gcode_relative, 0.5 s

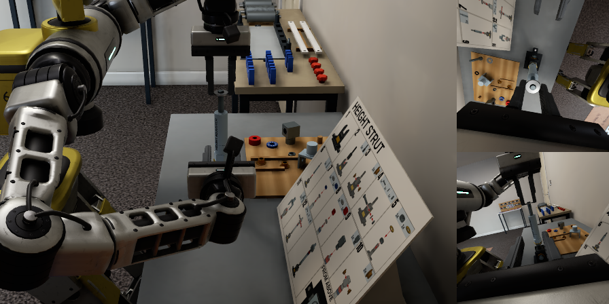R 321 -152 205, 1 100 0, 100 -1 0, 37. L 323 -5 274, 0 0 -100, -100 2 0, 28. Base. Camera 308 -1038 669, 3 89 -46, 100 -3 0

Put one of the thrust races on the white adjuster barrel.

T2 G91 G1 X-0.1 Y-0.2 Z-19.0 A0.0 B0.0 C0.0 S0.0
